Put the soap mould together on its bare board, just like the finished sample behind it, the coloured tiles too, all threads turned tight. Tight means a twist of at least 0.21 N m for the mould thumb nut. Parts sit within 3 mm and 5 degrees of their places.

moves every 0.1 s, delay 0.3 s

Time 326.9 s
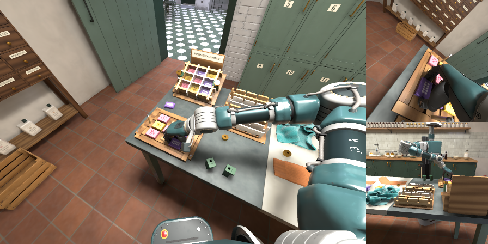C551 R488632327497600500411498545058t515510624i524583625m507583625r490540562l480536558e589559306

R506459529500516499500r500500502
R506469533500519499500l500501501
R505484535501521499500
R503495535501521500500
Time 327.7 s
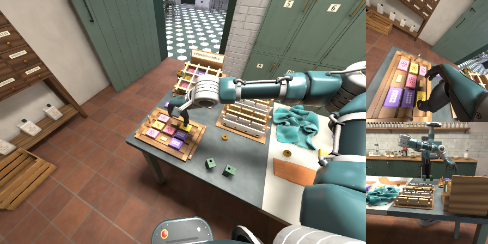C551 R492612349497600501438498578064t515507624i524586625m507586625r490540566l479538559e587549307

R494508533501521499500
R492508532501521499500
R490509532501520500500e470506515
R489509532501520500500e466505515
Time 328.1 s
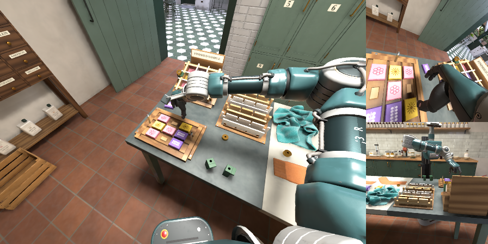C551 R491615362499600501459498591064t515507624i524586625m507586625r490540566l479539559e578550313

R487510532501520499500
R485510531501521499500
R483512531501521499500
R482511531501520499500
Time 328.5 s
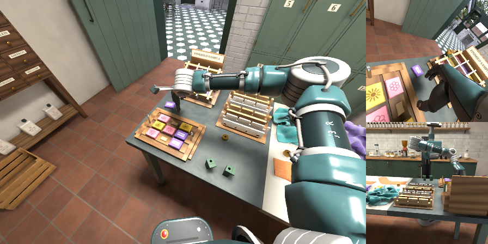C551 R487619375499600502487498599064t515507624i524586625m507586625r490540566l479539559e565552319

R482513527501517499500
R483514521501514500500
R489516513501510500500e469513502
R494517506e482510500
